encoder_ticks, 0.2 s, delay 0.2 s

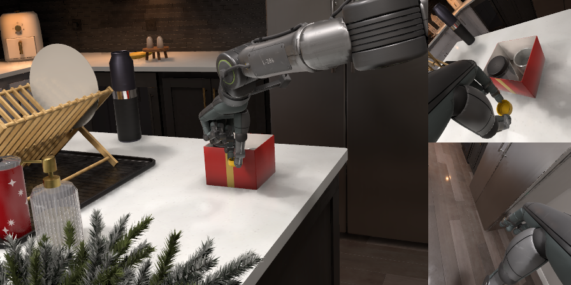R joints 31 50 98 46 -89 14, 687 -494 183, 0 0 -100, 100 0 0, 114, tips 18 -13 147, 25 124 148, 5 125 149, -15 125 145, -33 123 122. L joints -13 84 81 97 -41 -18, 479 781 97, 0 1 -100, -100 -1 0, 14, tips 18 -33 148, 18 -77 149, 8 -53 75, -12 -51 66, -26 -50 60. Torso joints 832. Camera -638 1196 479, 91 -30 -28, -33 -94 -7
2403,2614,3160,2570,1041,2212,114,18,-13,147,25,124,148,5,125,149,-15,125,145,-33,123,122,1905,2999,2969,3151,1581,1838,14,18,-33,148,18,-77,149,8,-53,75,-12,-51,66,-26,-50,60,832

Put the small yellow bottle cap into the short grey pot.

2404,2614,3160,2570,1040,2212,114,18,-13,147,25,124,148,5,125,149,-15,125,145,-33,123,122,2058,2979,3018,3014,1442,1990,0,19,-45,145,19,-65,146,8,-53,75,-12,-52,66,-26,-50,60,832
